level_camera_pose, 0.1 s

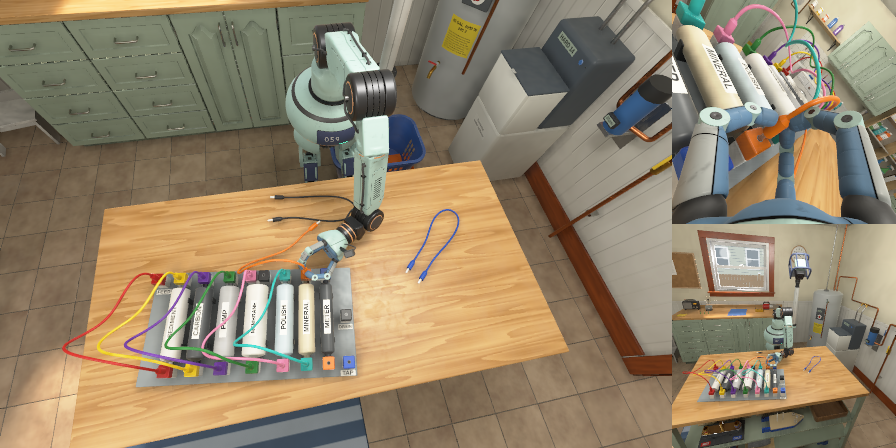R -56 839 266, -74 5 -67, -65 -29 70, 9, tips 0 -16 133, 8 9 131, -6 8 131. Base. Camera 937, 4 90 44, 100 -4 0
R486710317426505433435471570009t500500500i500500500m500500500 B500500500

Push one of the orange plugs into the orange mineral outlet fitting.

R486711317426504433435471570000t500511494i491491492m508491493
